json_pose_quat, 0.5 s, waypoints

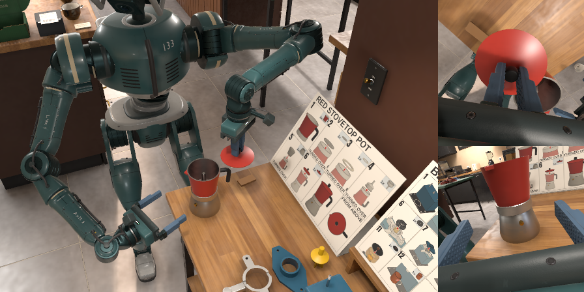R 435 -49 99, -36 93 5, 93 36 0, 110. L 402 173 224, 0 0 -100, 59 -80 0, 16. Base. Camera 1219 -190 1035, -70 26 -67, 35 94 0
{"right": {"position": [0.435, -0.049, 0.099], "rotation": [0.598, -0.388, -0.568, -0.411], "gripper": 0.110}, "left": {"position": [0.402, 0.173, 0.224], "rotation": [0.001, -0.950, -0.313, -0.002], "gripper": 0.016}, "base": [0.000, 0.000, 0.000]}

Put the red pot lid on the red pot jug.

{"left": {"position": [0.373, 0.094, 0.225], "rotation": [-0.001, -0.950, -0.312, -0.001], "gripper": 0.000}}
